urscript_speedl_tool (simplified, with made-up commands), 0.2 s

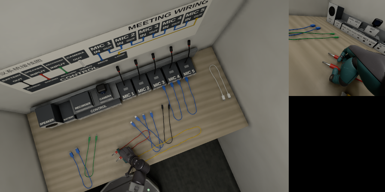R -149 1389 -144, -27 94 -20, -62 -2 78, 9, tips 18 28 104, 18 67 105, 6 36 87, -9 32 78, -19 32 70. Base. Camera 1404, 0 98 18, 100 0 0

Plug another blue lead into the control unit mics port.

speedl(in_tool([0.012, -0.005, 0.018, 0.02, 0.00, -0.03]), a=5)
rq_move(229)
set_thumb([0.000, 0.000, 0.000])
set_index([0.000, 0.000, 0.000])
set_middle([0.000, 0.000, 0.000])
set_ring([0.000, 0.000, 0.000])
set_little([0.000, 0.000, 0.000])
set_base([0.000, 0.000, 0.00])
